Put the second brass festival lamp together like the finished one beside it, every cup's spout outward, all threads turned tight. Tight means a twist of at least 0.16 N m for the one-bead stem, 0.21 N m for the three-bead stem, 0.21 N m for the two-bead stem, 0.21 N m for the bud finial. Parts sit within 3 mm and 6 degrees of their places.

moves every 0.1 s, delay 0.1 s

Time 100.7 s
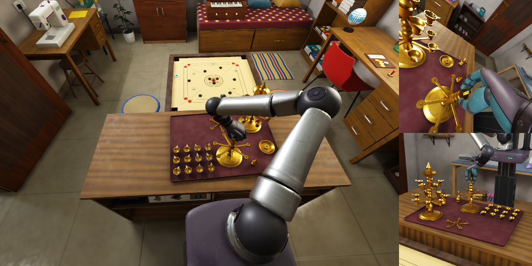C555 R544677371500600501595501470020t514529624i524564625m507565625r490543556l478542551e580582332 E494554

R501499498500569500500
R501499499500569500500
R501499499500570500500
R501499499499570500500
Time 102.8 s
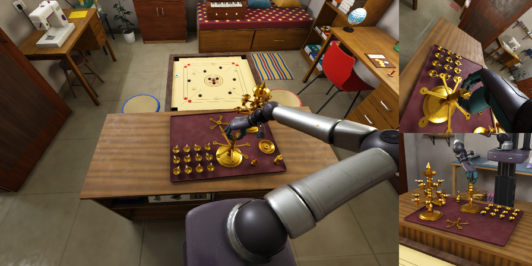C555 R544677371500600500404500527020t517530623i524565625m506565625r490543556l478542551e611586299 E494554

R499499499500502500500t500498500i500502500m500502500
R500499499500495500500t500497500i500504500m500504500
R500499499500475500500t500497500i500505500m500505500
R499499499500455500500i500503500m500503500
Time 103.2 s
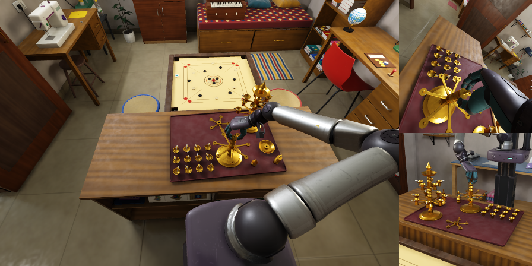C555 R544677371500600500404500529025t517527624i524568625m506567625r490543556l478542551e610586299 E494554

R499499499500439500500t499497500r500500503l500499501
R499500499500433500500m500501500r500498506l501498505
R500500499500431500500t499498500r500496505l500499504
R500499499500431500500r500498505l500499503
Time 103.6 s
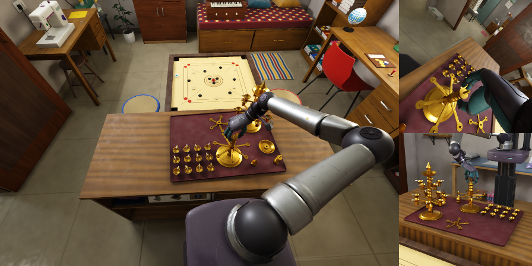C555 R544677371500600500405500470032t516524624i524571625m506570625r490543559l478540553e607596309 E494554

R500499499499431499500t499499500i500501500r500501503l501498503
R499499499499431499500r500501503
R499499499499430499500r500500502l501499502
R499499499500430499500l500500501e460484530
